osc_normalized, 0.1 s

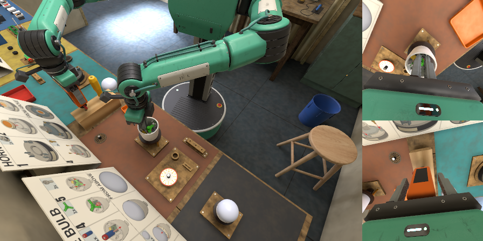R 721 -255 160, 0 0 -100, -24 -97 0, 70. L 704 28 132, 0 0 -100, -97 -25 -1, 8. Base. Camera 958 278 657, -52 -21 -83, -43 90 3

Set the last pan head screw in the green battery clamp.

[-0.003, 0.004, 0.000, 0.000, 0.001, -0.008, 0.45, 0.000, 0.000, 0.000, 0.000, 0.000, 0.000, 0.59, 0.000, 0.000, 0.000]
